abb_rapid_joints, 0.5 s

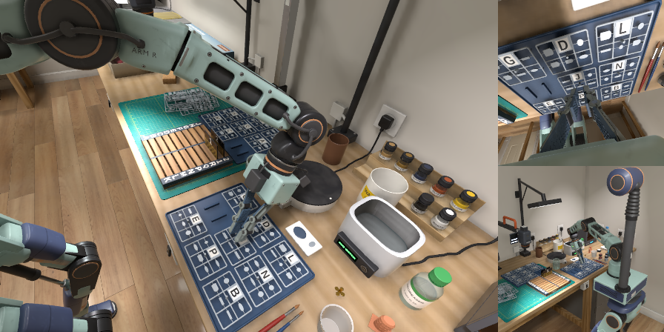R joints 16 74 -12 48 1 84 -24, 530 -246 843, -45 -1 -89, 1 -100 0, 14. Torso joints 398. Base. Camera 358 -509 1338, 42 60 -68, 85 -52 6
MoveAbsJ [16.4,73.6,-12.0,48.0,1.2,83.8,-23.5], vmax, fine, tool0;
g_MoveTo 13.8;
Set_torso [397.8];
Set_base [0.0,0.0,0.0];

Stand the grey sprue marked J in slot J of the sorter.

MoveAbsJ [16.6,74.5,-11.9,50.6,1.1,80.3,-23.5], vmax, fine, tool0;
Set_base [0.2,0.0,0.0];
